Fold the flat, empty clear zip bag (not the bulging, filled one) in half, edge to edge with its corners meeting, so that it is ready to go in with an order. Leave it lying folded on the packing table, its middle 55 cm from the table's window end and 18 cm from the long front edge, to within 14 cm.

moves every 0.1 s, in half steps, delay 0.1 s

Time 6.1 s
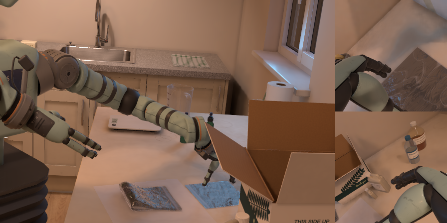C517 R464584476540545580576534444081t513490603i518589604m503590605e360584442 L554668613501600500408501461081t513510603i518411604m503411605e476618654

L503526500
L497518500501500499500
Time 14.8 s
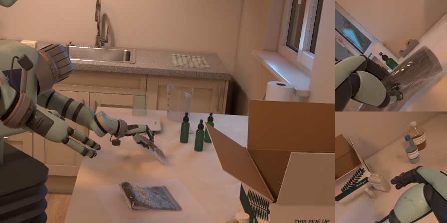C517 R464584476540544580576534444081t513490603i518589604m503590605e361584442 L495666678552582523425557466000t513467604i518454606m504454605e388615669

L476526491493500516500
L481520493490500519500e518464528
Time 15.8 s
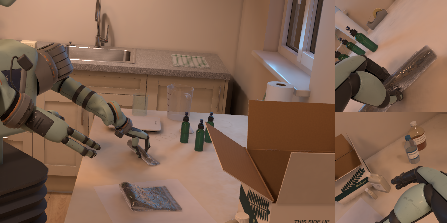C517 R464584476540544580576534444081t513490603i518589604m503590605e361584442 L490674675510599504409511460001t513467605i518454606m504454605e398602679

L503498500491500521500e531484514
L501498499493500513500
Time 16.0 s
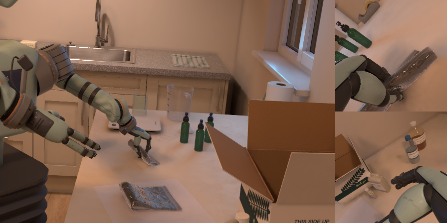C517 R464584476540544580576534444081t513490603i518589604m503590605e361585442 L490674675500600500408500460001t513468605i518454606m504454605e402600681

L500498500497500506500t500499499
hold
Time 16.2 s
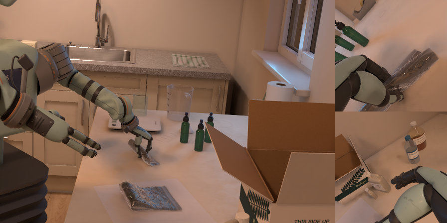C517 R464584476540544580576534444081t513490603i518589604m503590605e361584442 L490674675496600498409496460001t513468605i518454606m504455605e404599682

hold
hold
Lt503509500i500499500m500499500
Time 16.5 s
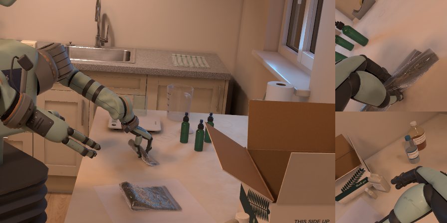C517 R464584476540544580576534444081t513490603i518589604m503590605e361584442 L490674675496600498409495460001t513468604i518454606m504455605e405598682

Lt503522500
Lt503533500
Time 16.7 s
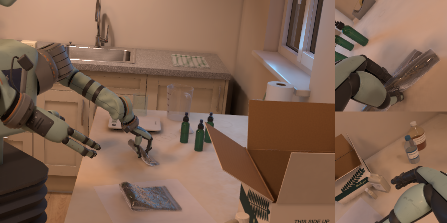C517 R464584476540544580576534444081t513490603i518589604m503590605e361584442 L490674675496600498409495460004t514471605i518454605m504454605e405598682

Lt502530500
hold
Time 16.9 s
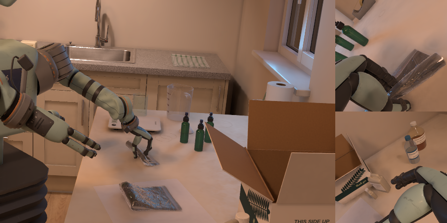C517 R464584476540544580576534444081t513490603i518589604m503590605e361584442 L490674675496600498409495460024t516490605i518454605m504454605e405598682

Lt500513499
Lt500510498
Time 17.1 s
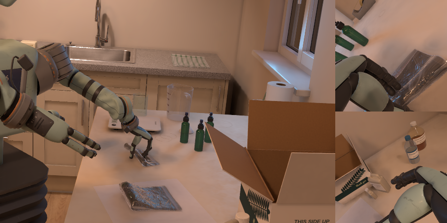C517 R464584476540544580576534444081t513490603i518589604m503590605e361584442 L490674675496600498409495460037t516503605i518454605m504454605e405598682

hold
hold
